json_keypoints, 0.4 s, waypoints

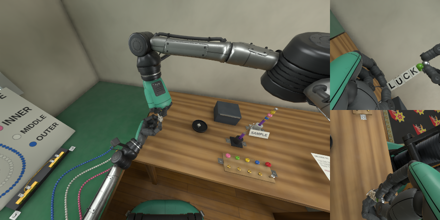R 451 21 978, 33 17 -93, -77 -51 -37, 5, tips 15 36 124, 24 54 125, 6 58 125, -10 40 59, -21 40 54. L 452 12 892, 26 -95 19, -97 -26 1, 0, tips 19 -36 106, 19 -55 108, 7 -45 63, -10 -43 56, -22 -42 51. Base. Head 0 38. Camera 147 0 1281, 69 0 -72, 0 -100 0
{"right": {"points": [411.7, 0.7, 1089.0, 461.1, 27.9, 982.3, 441.7, 15.0, 973.0], "thumb": [15.0, 35.6, 124.1], "index": [24.0, 53.6, 125.2], "middle": [5.6, 57.7, 125.1], "ring": [-9.6, 40.5, 59.0], "little": [-21.2, 39.9, 53.5]}, "left": {"points": [421.0, 126.1, 868.6, 442.0, 9.8, 891.7, 461.3, 14.9, 891.6], "thumb": [18.7, -36.4, 106.1], "index": [18.8, -55.1, 107.7], "middle": [6.9, -45.2, 63.1], "ring": [-10.3, -43.1, 55.9], "little": [-22.0, -41.6, 50.9]}, "base": [0.0, 0.0, 0.000], "head": [0.001, 0.663]}

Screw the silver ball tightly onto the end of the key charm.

{"right": {"points": [404.8, 42.3, 1086.6, 459.6, 21.3, 981.4, 441.8, 25.4, 973.2], "thumb": [16.7, 43.8, 121.1], "index": [23.3, 51.3, 124.0], "middle": [5.8, 52.1, 122.1], "ring": [-9.6, 41.5, 57.0], "little": [-21.3, 41.4, 52.0]}, "left": {"points": [420.9, 126.0, 868.9, 441.9, 9.7, 891.9, 461.2, 14.9, 891.8], "thumb": [19.4, -40.7, 104.1], "index": [19.6, -50.9, 105.2], "middle": [6.9, -45.2, 63.9], "ring": [-10.7, -43.5, 56.3], "little": [-21.6, -41.6, 50.9]}}
